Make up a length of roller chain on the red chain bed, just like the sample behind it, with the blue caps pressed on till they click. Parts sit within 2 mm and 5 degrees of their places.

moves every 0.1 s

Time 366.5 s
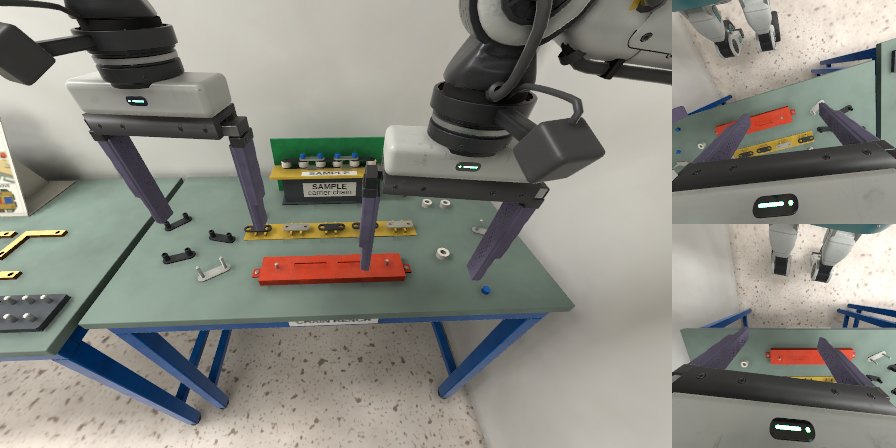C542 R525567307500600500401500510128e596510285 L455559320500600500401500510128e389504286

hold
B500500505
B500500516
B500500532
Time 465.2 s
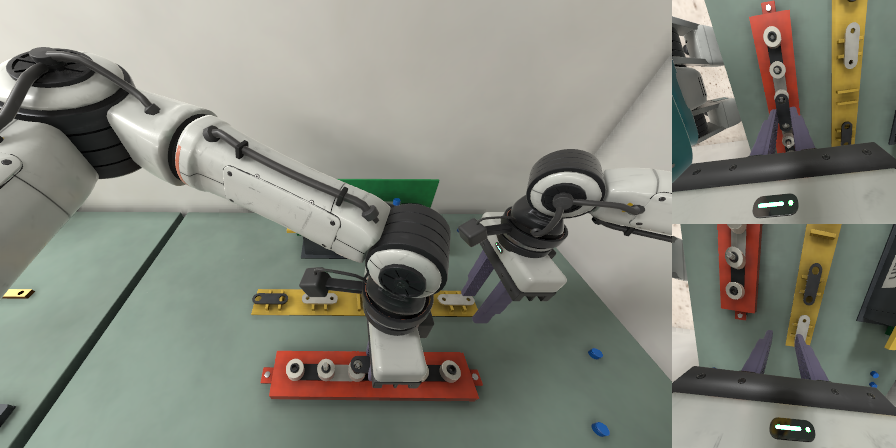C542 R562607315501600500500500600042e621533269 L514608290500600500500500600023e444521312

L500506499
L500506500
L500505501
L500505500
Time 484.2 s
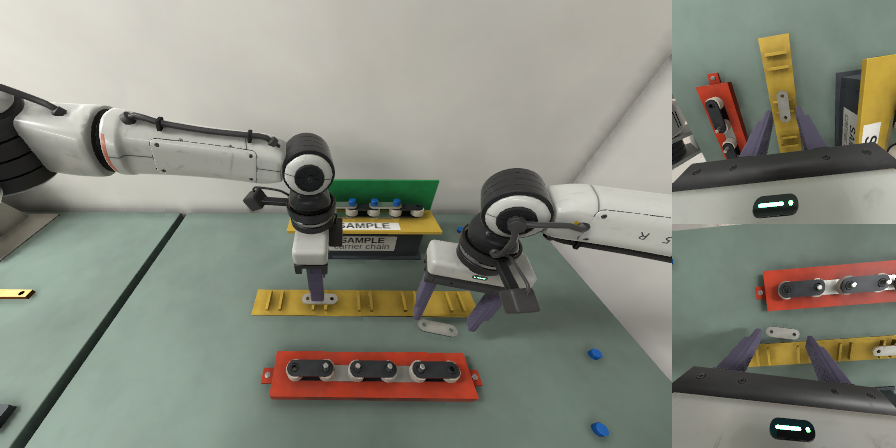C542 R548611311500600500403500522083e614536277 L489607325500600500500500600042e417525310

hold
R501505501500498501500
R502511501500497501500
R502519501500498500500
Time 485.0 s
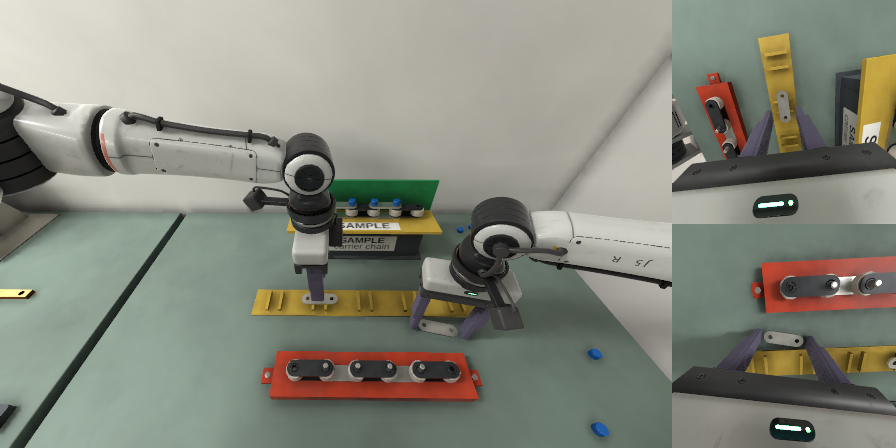C542 R548621311500600500402500520083e614541277 L489607325500600500500500600042e417525310

hold
hold
R500500500500500500477
hold
hold
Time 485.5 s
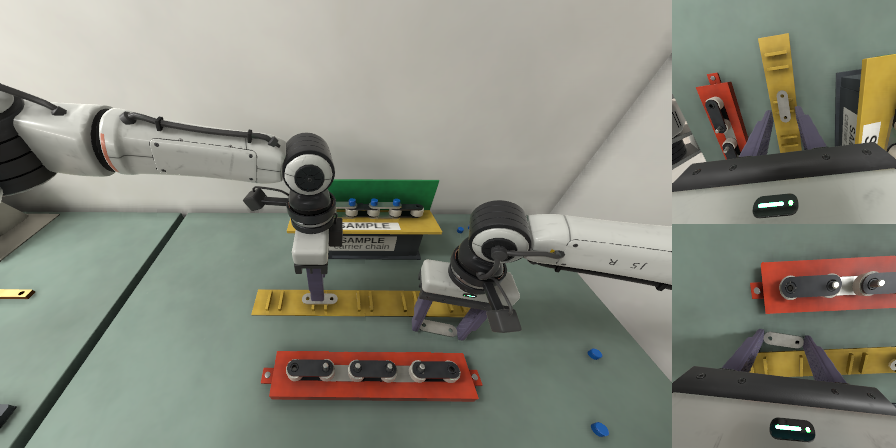C542 R548622311500600500402500520074e614542277 L489607325500600500500500600042e417525310

hold
hold
hold
R500493500
R500484500
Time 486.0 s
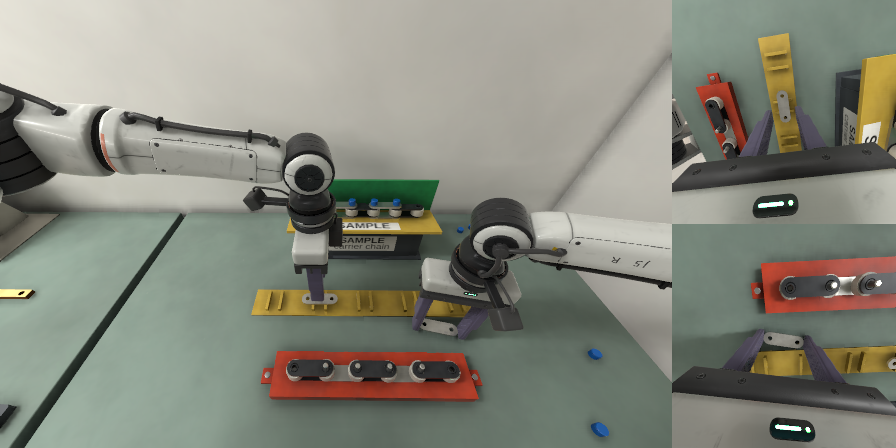C542 R548620311500600500402500520074e614541277 L489607325500600500500500600042e417525310

R499472499
R497464497500499500500e499481500
R490466490500497500500
R480475481500495500500
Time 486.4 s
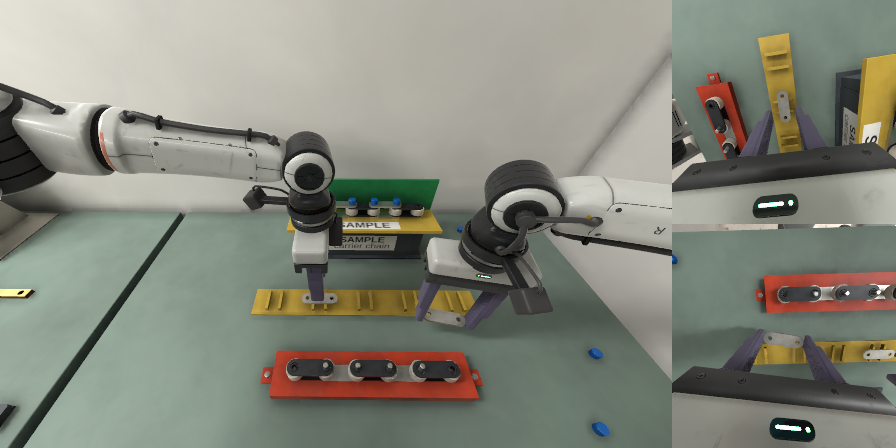C542 R545606308500600501401499517074e614534277 L489607325500600500500500600042e417524310

R469487471500492500500
R463497463499490500500
R464503465499490500500
R470505471499492500500
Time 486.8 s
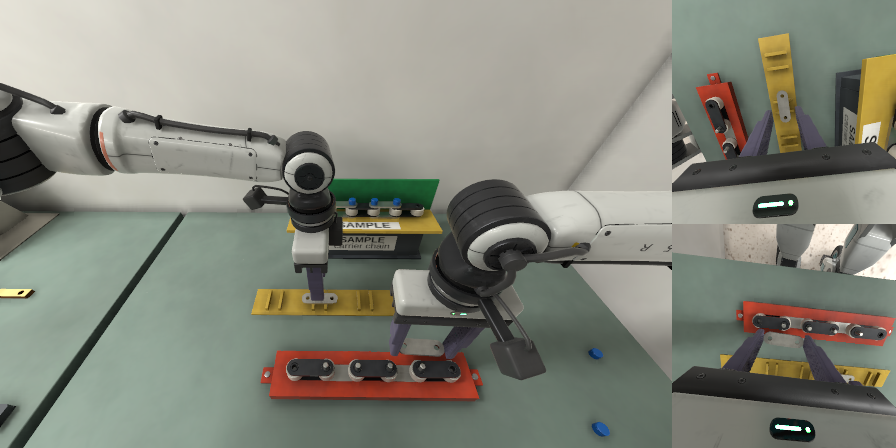C542 R530605294500600500400500503074e606532285 L489607326500600500500500600042e417524310

R480505481500495501500
R489504490500497501500
R496502495
hold
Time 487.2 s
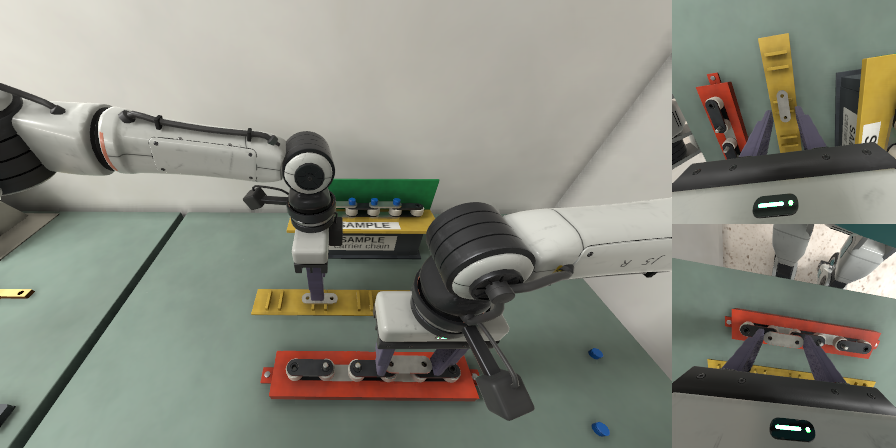C542 R526606289500600500400500499074e601533288 L489607325500600500500500600042e417524310

hold
hold
R500500501
R500501501
R500502500
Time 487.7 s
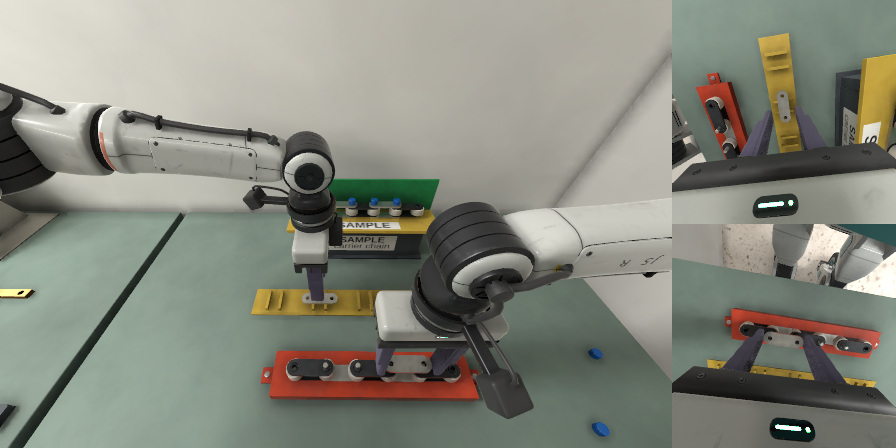C542 R526606290500600500400500499074e601534288 L489607325500600500500500600042e417524310

R500504500
R500505500
R500506500e500498500
R500506500e500498500
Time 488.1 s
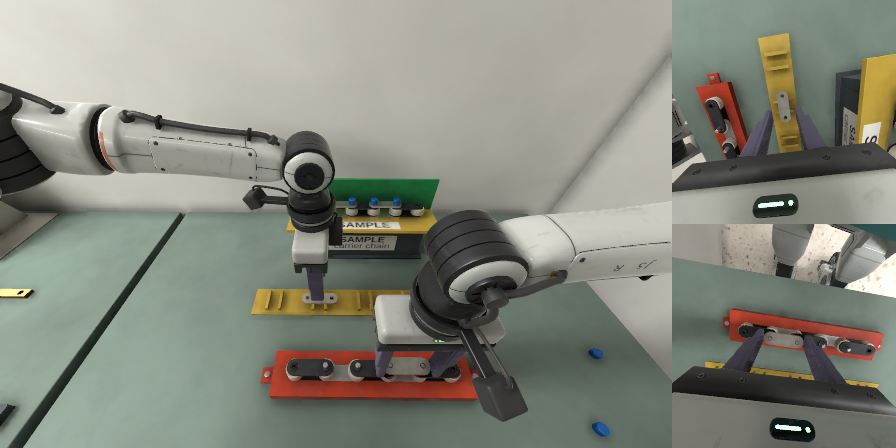C542 R526609289500600500400500499074e601533288 L489606325500600500500500600042e417524310

R500505500e498503501
R500505500
R500505500
hold
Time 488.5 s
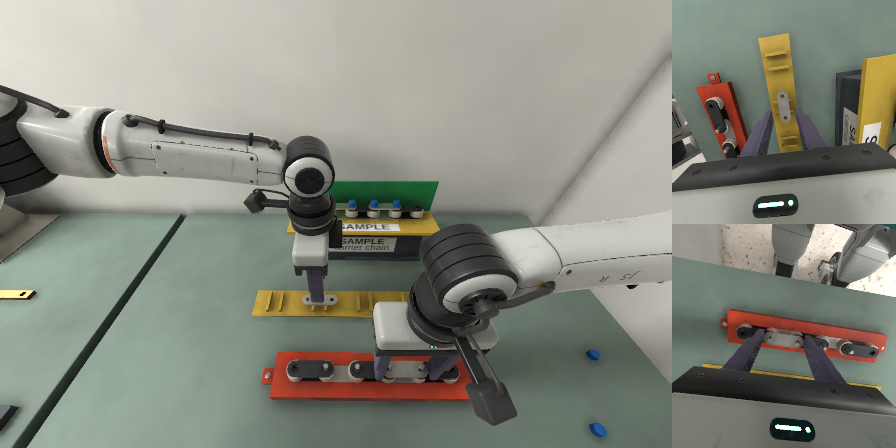C542 R526612289500600500400500499074e601536289 L489608325500600500500500600042e417525310

hold
R500500500500500500510 L500504500500501500500
R500500500500500500507 L500511500
L500520500
L500524499
